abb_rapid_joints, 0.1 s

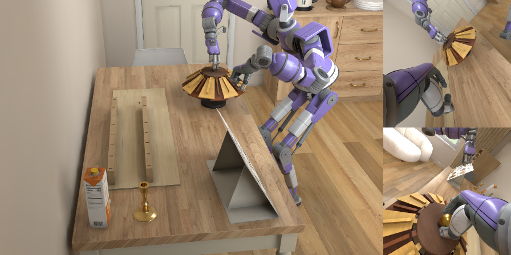R joints 155 50 -123 114 -57 42 154, 466 -93 225, 0 0 -100, 29 96 0, 34, tips 15 23 124, 24 71 125, 6 73 125, -10 42 58. L joints 97 60 -38 88 -76 87 107, 555 299 273, 39 0 -92, 0 100 0, 10, tips 17 -29 106, 18 -65 108, 6 -44 74, -10 -41 65. Torso joints 360. Base. Camera 1503 1911 1147, -36 -79 -50, -91 41 1
T_ROB_R: MoveAbsJ [154.9,49.7,-123.2,114.2,-57.4,41.6,154.3], vmax, fine, tool0;
T_ROB_R: g_MoveTo 34.2;
T_ROB_R: Set_thumb [14.8,22.8,123.8];
T_ROB_R: Set_index [24.0,71.4,125.2];
T_ROB_R: Set_middle [6.3,72.6,125.4];
T_ROB_R: Set_ring [-10.1,42.1,57.9];
T_ROB_L: MoveAbsJ [96.7,60.4,-37.6,87.8,-76.3,86.5,107.1], vmax, fine, tool0;
T_ROB_L: g_MoveTo 9.8;
T_ROB_L: Set_thumb [17.4,-29.4,106.2];
T_ROB_L: Set_index [17.7,-64.8,108.1];
T_ROB_L: Set_middle [6.5,-43.5,73.8];
T_ROB_L: Set_ring [-9.9,-40.7,65.4];
Set_torso [360.1];
Set_base [0.0,0.0,0.0];

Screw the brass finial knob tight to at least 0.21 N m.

T_ROB_R: MoveAbsJ [147.1,48.4,-115.0,106.7,-48.5,52.7,132.0], vmax, fine, tool0;
T_ROB_R: g_MoveTo 36.3;
T_ROB_R: Set_thumb [14.8,21.5,124.3];
T_ROB_R: Set_index [24.0,72.6,125.2];
T_ROB_R: Set_middle [6.3,72.3,125.4];
T_ROB_R: Set_ring [-10.1,41.2,62.8];
T_ROB_L: MoveAbsJ [96.7,60.3,-37.6,87.7,-76.3,86.5,107.1], vmax, fine, tool0;
T_ROB_L: g_MoveTo 9.5;
T_ROB_L: Set_thumb [18.1,-29.6,106.2];
T_ROB_L: Set_index [17.7,-64.9,108.1];
T_ROB_L: Set_middle [5.7,-43.8,74.0];
T_ROB_L: Set_ring [-9.8,-40.7,65.5];
Set_base [0.2,0.0,0.0];
